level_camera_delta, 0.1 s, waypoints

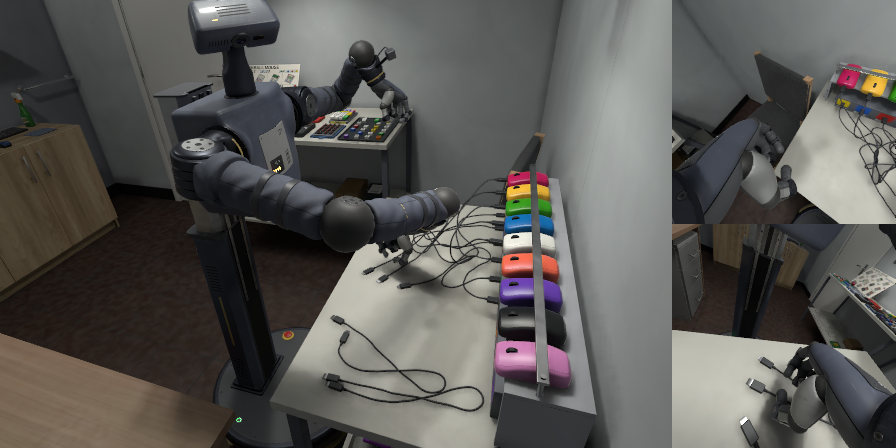R 88 629 852, -18 98 -11, -64 -3 77, 10, tips 18 29 106, 18 64 108, 6 43 74, -10 40 66, -22 39 60. L 148 385 1195, -1 90 -43, -82 -26 -52, 10, tips 17 -30 107, 18 -65 108, 6 -44 74, -10 -40 66, -21 -39 59. Base. Camera 672, -4 51 86, 100 8 0

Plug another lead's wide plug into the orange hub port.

R473511478500497500499t500500500i500500500m500500500r500500500l500500500 L499500500500500500501t500501500i500499500m500500500r500500500l500500499 B500500500
